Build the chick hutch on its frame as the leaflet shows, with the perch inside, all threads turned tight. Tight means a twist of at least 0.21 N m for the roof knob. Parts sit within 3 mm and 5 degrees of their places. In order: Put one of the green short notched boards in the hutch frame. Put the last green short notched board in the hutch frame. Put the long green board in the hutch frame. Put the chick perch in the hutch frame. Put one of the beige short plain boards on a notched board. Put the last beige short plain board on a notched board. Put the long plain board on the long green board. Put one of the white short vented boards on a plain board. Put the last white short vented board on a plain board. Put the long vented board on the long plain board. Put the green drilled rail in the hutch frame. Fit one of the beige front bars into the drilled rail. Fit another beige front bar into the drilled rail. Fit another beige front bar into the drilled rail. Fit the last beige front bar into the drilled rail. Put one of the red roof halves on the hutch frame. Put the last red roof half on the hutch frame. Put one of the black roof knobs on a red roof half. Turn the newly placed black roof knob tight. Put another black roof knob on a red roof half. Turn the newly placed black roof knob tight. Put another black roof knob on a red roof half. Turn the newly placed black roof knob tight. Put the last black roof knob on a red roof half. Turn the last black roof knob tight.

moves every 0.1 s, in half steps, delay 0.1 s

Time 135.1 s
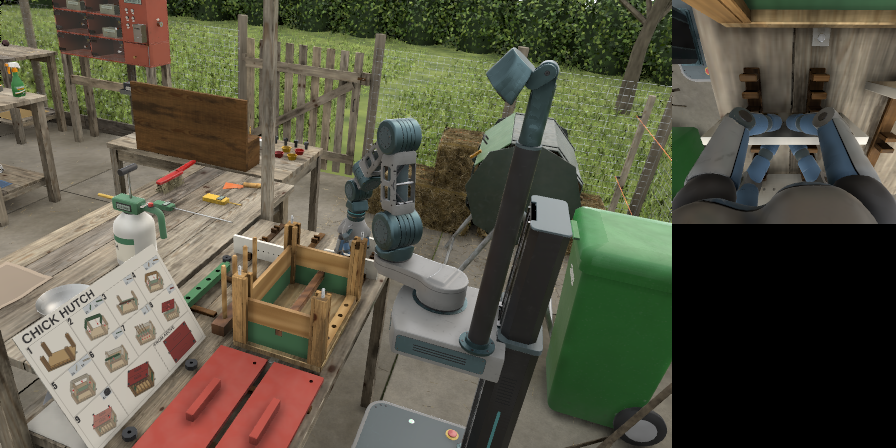C527 R531724621500600500456500590017t500483656i517500656m500519657r482500656e552602582

R500474500r536500475e505498472
R498446496t500523486e506494440
R494416485e506494410
R488394477e515496397
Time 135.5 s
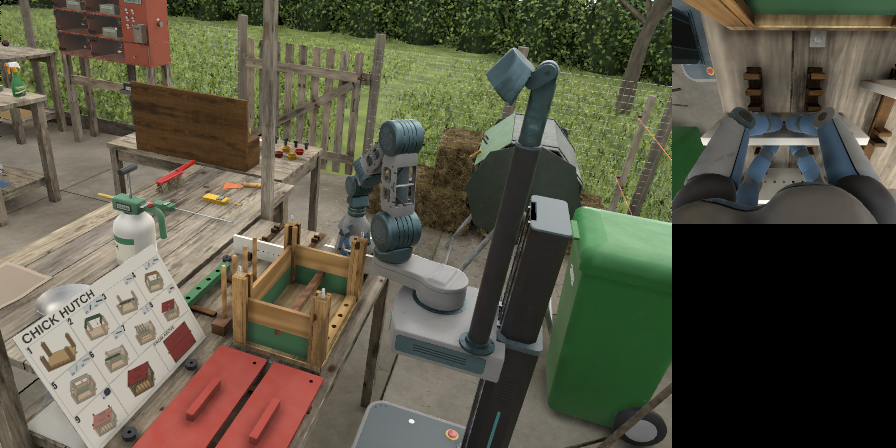C527 R531718621500600500457500590015t500484656i517500656m500518656r482500656e553601576

R484384470
R486382469
R486380469
R484382468500500500500
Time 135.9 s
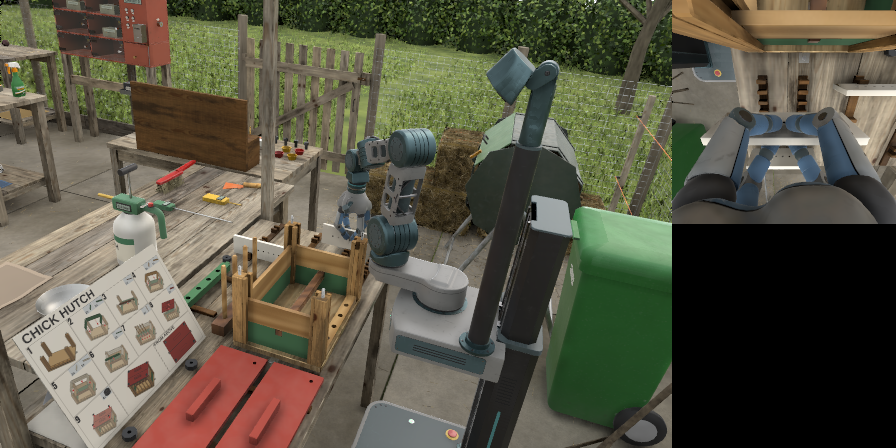C527 R528694615500600501457499590015t500484656i517500656m500518656r482500656e558601554

R484392470507500506500
R488404473513500510500
R491418475517500514500
R489430476519500518500
